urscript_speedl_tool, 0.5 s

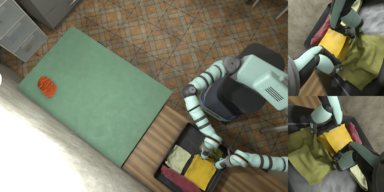R 352 1236 -48, 4 99 15, -27 16 -95, 0, tips 12 28 103, 17 36 103, 4 36 104. L 435 1237 -104, 12 99 10, 77 -16 61, 0, tips 13 -27 103, 18 -37 104, 4 -35 103. Base. Camera 1245, -1 97 25, 100 1 0

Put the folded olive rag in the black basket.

speedl(in_tool([-0.003, 0.007, 0.003, 0.00, 0.00, 0.00]), a=5) # right
rq_move(255) # right
set_thumb([-0.002, -0.016, 0.012]) # right
set_index([0.003, 0.021, 0.012]) # right
set_middle([-0.002, 0.014, 0.005]) # right
speedl(in_tool([-0.003, -0.009, 0.003, 0.00, 0.00, 0.00]), a=5) # left
rq_move(255) # left
set_thumb([-0.002, 0.015, 0.010]) # left
set_index([0.004, -0.020, 0.012]) # left
set_middle([-0.001, -0.013, 0.006]) # left
set_base([0.000, 0.000, 0.000])
